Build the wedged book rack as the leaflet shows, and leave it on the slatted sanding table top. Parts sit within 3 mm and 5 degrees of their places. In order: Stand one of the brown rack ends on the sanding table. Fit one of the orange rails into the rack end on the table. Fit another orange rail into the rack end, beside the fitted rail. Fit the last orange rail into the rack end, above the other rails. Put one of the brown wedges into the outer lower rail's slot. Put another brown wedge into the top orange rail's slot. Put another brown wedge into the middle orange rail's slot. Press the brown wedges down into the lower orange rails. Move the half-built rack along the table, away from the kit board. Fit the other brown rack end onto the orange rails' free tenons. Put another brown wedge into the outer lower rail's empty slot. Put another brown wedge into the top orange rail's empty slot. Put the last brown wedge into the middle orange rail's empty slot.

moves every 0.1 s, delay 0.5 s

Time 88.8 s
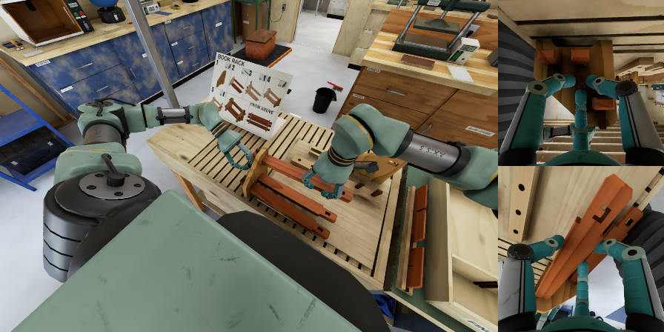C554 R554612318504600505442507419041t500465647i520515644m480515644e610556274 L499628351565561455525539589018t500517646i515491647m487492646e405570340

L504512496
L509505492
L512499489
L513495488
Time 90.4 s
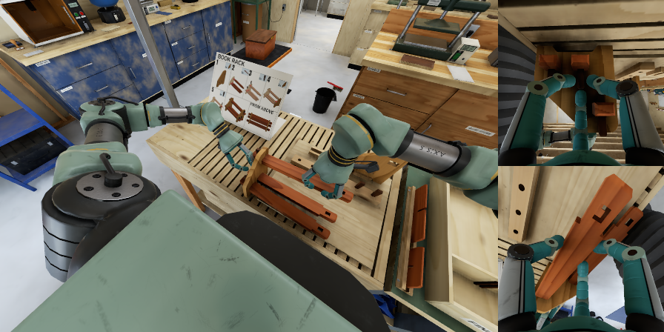C554 R554612318504600505442507419041t500465647i520515645m480515644e610555274 L500630351562564455525538589020t500518646i515491647m485491646e407570341

L499492498m501500500
L497486498
L492484492
L487488484
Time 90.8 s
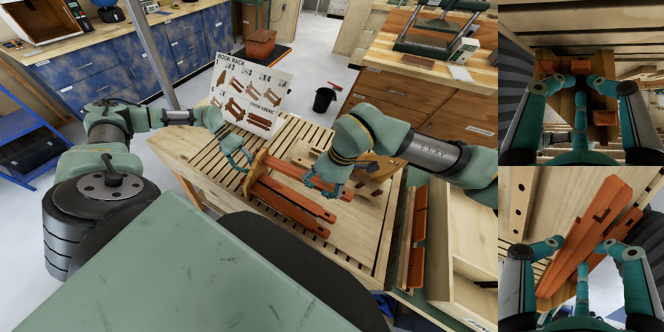C554 R554612318504600505442507419041t500465647i520515645m480515644e610555274 L501633350562564455525539589021t500518646i515491647m484491647e408571341

L483492476
L482496472
L485500475
L489505481
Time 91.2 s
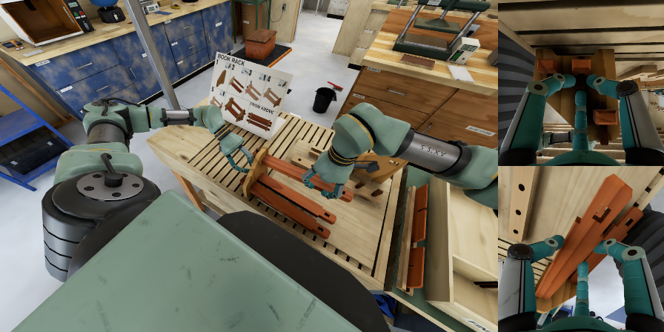C554 R554612318504600505442507419041t500465647i520515645m480515644e610555274 L501632350562564455525539589020t500518646i515491647m485491647e407571341

L495510488
L499513493
hold
L500506498
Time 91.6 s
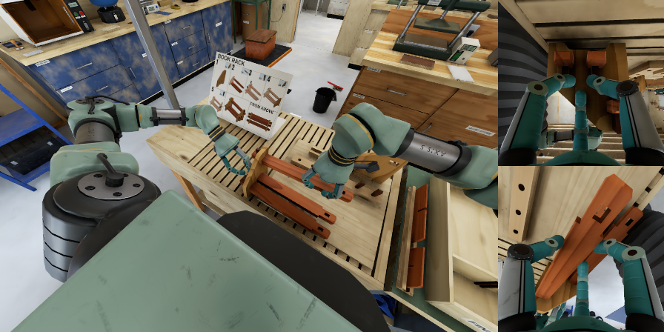C554 R554612318504600505442507419041t500465647i520515645m480515644e610555274 L496629344562564455525538589020t500518646i515491647m485491647e401567338

L500502498
L500499498
L500493499m501502499
L499487501m502502499
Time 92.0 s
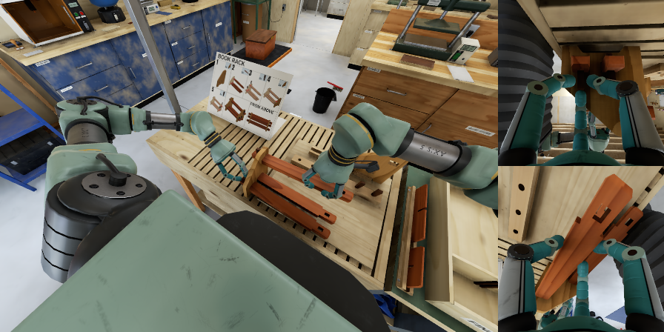C554 R554612318504600505442507419041t500465647i520515645m480515644e610555275 L494632340562564455525538589020t500518646i515491647m485491647e399567336

L501481508
L503479515
L506479523m500499500
L508479527
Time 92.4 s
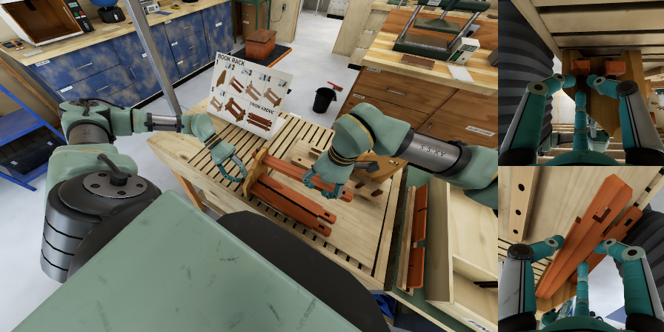C554 R554612318504600505442507419041t500465647i520515645m480515644e610555274 L493633340562564455525539589021t500518646i515491647m483490647e399567336

L509481528
L508483525
L505488516
L503492507
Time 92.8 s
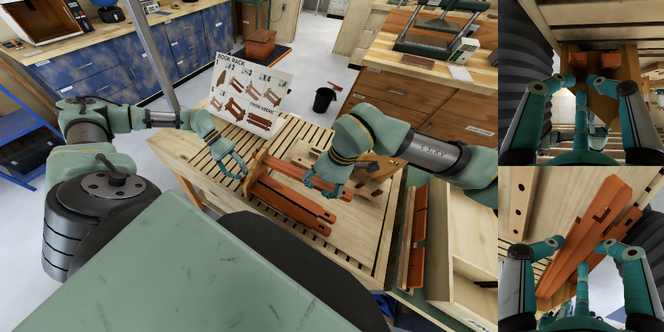C554 R554612318504600505442507419041t500465647i520515645m480515644e610555274 L493629342562564455525539589020t500518646i515491647m485491646e399566336

L501496501
hold
hold
hold
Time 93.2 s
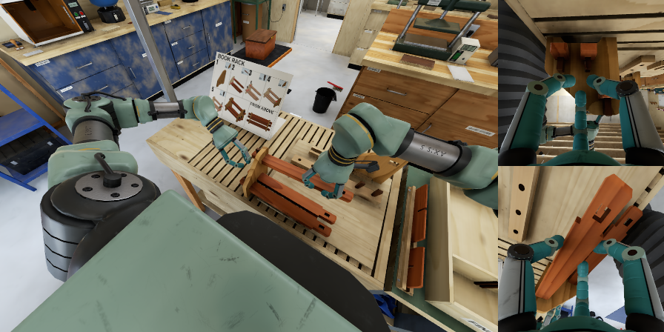C554 R554612318504600505442507419041t500465647i520515645m480515644e610555274 L496623351562564455525539589020t500518646i515491647m485491647e403566339

hold
hold
hold
hold
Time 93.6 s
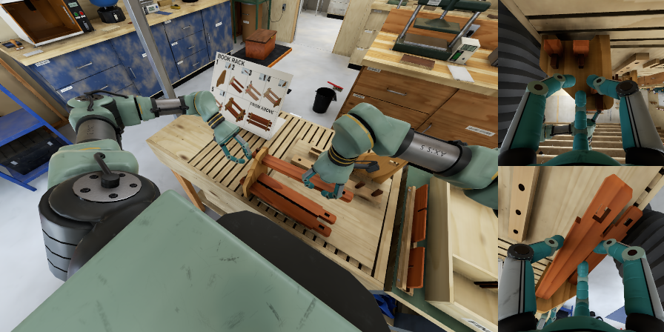C554 R554612318504600505442507419041t500465647i520515645m480515644e610555274 L496621353562564455525538589020t500518646i515491647m485491647e404566340

hold
hold
hold
hold
hold
hold
hold
hold
hold
hold
hold
hold
hold
Ri498490497m499493500
hold
hold
hold
hold
hold
hold
hold
hold
hold
hold
hold
hold
hold
hold
hold
hold
hold
hold
hold
hold
hold
hold
hold
hold
Rm500493498
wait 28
L500497498503502499500t500502500i502499500m498499500
L500495498507505499500t500510500i509495500m491495500
L500493499512509498500t500510500i509495500m491495500
L500491499516513497500
L500490498518515496500t500503500
L500490498519515496500
L500490498519515496500m499500500
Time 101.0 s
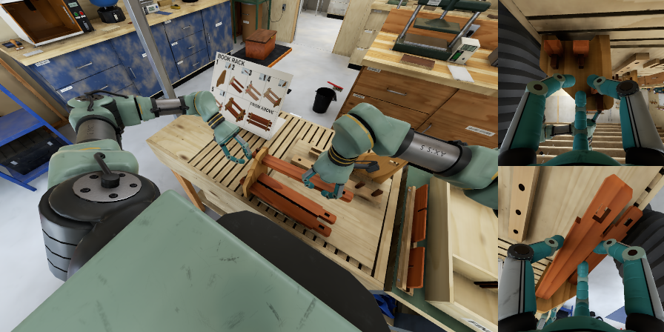C554 R554612318504600506442507419041t500465647i520515644m480515644e610555274 L496621353562564455526537589023t500520646i516490646m484490647e404566340

L500490499519515496500
L500490498519515497500
L500490498519515497500
L500489498520515497500
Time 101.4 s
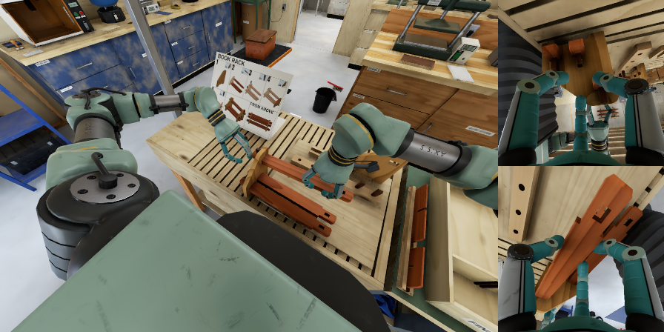C554 R554612318504600506442507419041t500465647i520515644m480515644e610555274 L496619354558570458539521590041t500529646i524486647m476485647e404564340

L499489498520516496500
L499490498519516496500
L500490498519516496500
L501491496518517498500
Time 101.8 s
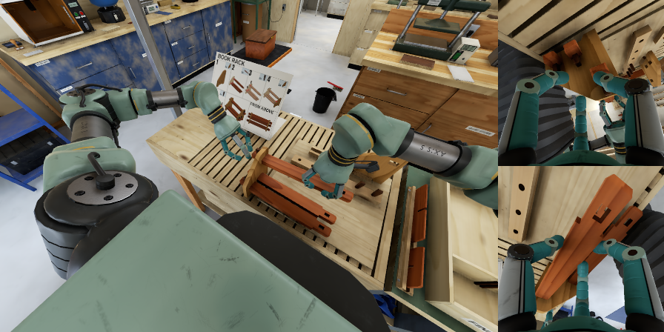C554 R554612318504600506442507419041t500465647i520515644m480515644e610555274 L496617354555576464554501584042t500529646i525486647m475486647e403562340

L502492494517518500500
L502494492516519501500
L503495491515519502500
L502495490515519503500
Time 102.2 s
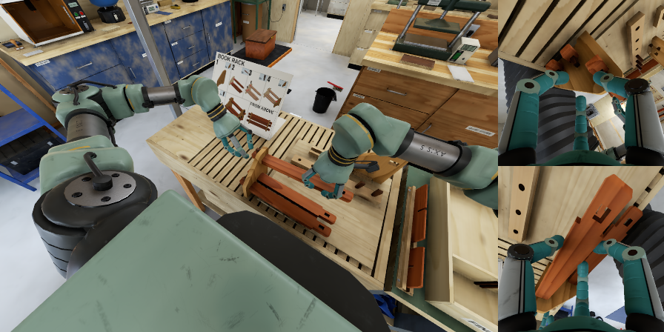C554 R554612318504600506442507419041t500465647i520515644m480515644e610555274 L496614354552581472568481571042t500529646i525486647m475486647e402560339

L502495490515519503500
L502495490515520503500
L503495490514520503500e509495508
L503495490514520503500
